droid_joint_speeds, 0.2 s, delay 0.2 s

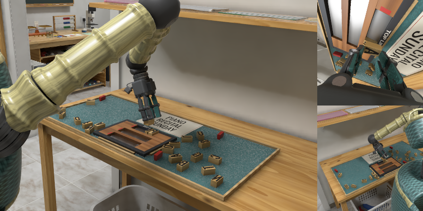R joints 128 20 46 105 -68 -82 -37, 702 -124 95, -2 -44 -90, 98 18 -11, 41. Torso joints 503. Camera -206 -1054 601, 67 66 -34, 71 -70 4

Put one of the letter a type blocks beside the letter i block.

[0.00, -0.01, 0.00, 0.00, 0.01, -0.01, 0.03, 0.72, 0.000]
